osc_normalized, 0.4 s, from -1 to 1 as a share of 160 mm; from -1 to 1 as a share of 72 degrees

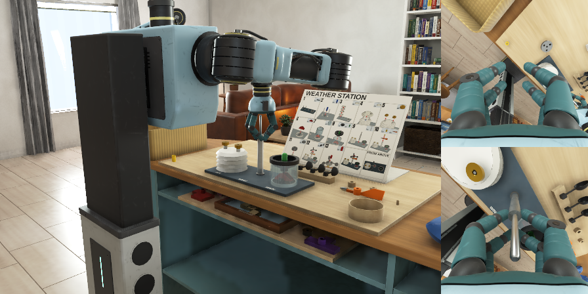R 416 -11 1019, 0 0 -100, 82 -57 0, 14, tips 18 -14 130, 19 16 130, -19 5 127, -19 -6 127. L 369 356 1190, 0 0 -100, 73 -68 0, 27, tips 19 22 131, 19 -21 131, -19 -22 131, -19 22 131. Base. Camera -542 -847 1292, 66 71 -23, 73 -68 -2

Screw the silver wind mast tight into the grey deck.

[-0.027, 0.097, -0.001, -0.003, 0.003, -0.679, 1.00, 0.000, -0.013, 0.008, 0.000, 0.020, 0.013, 0.000, 0.020, 0.007, 0.000, -0.015, 0.013, 0.000, 0.000, 0.000, 0.000, 0.000, 0.000, 0.50, 0.000, 0.000, 0.000, 0.000, 0.000, 0.000, 0.000, 0.000, 0.000, 0.000, 0.000, 0.000, 0.000, 0.000, 0.000]
